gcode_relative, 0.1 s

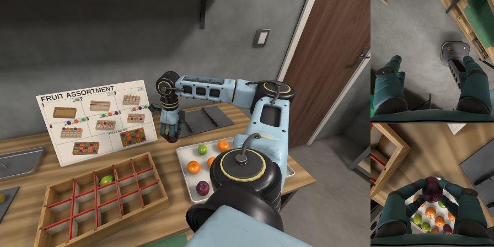R 361 -478 126, 0 0 -100, 15 -99 0, 22, tips 19 -19 130, 19 19 131, -19 22 131, -19 -21 131. L 321 384 297, 0 0 -100, 0 -100 0, 112, tips 19 66 131, 19 -66 131, -19 -66 131, -19 66 131. Base. Head -62 38. Camera 92 -77 557, 37 -70 -61, -89 -46 0

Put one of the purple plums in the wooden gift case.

T1 G91 G1 X14.3 Y19.0 Z0.0 A-0.1 B0.1 C2.5 S8.0
